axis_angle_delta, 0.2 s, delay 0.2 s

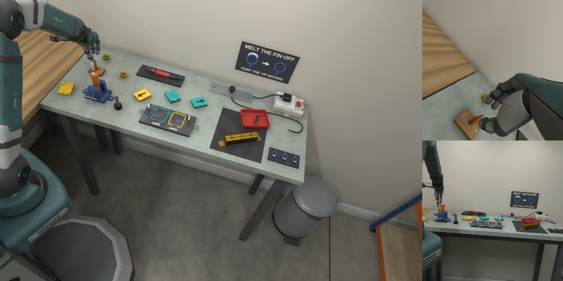R 581 340 90, 6 4 -100, 85 52 8, 27, tips 15 26 124, 24 68 125, 7 68 125. Base. Camera 23 -530 860, 55 27 -79, 59 -79 14

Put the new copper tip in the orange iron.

position: -0.2 -0.1 -3.7; rotation: 0.58 -0.82 -0.02 0.1; gripper: 2.2; thumb: 0.0 0.5 -0.1; index: 0.0 -0.2 0.0; middle: 0.0 -0.2 0.0
base: 0.0 0.0 0.0
